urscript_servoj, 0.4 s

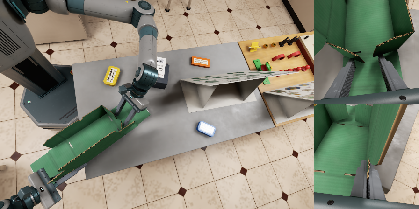R joints 66 42 -66 95 109 -53 -44, 661 -65 32, 11 83 -55, 99 -13 -1, 2. L joints 74 52 -69 101 105 -69 -51, 623 180 35, 7 -62 -78, -99 4 -12, 52. Torso joints 545. Base. Camera 775 119 769, -11 30 -95, 70 70 14
servoj([1.1470, 0.7402, -1.1438, 1.6653, 1.9089, -0.9296, -0.7717]) # right
rq_move(250) # right
servoj([1.2841, 0.9084, -1.2073, 1.7649, 1.8381, -1.1991, -0.8887]) # left
rq_move(152) # left
set_torso([0.545])
set_base([0.000, 0.000, 0.0000])

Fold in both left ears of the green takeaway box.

servoj([1.1453, 0.7423, -1.1466, 1.6724, 1.8989, -0.9192, -0.7654]) # right
rq_move(255) # right
servoj([1.3002, 0.8085, -1.2176, 1.7320, 1.8578, -1.2329, -0.9773]) # left
rq_move(166) # left
set_torso([0.546])
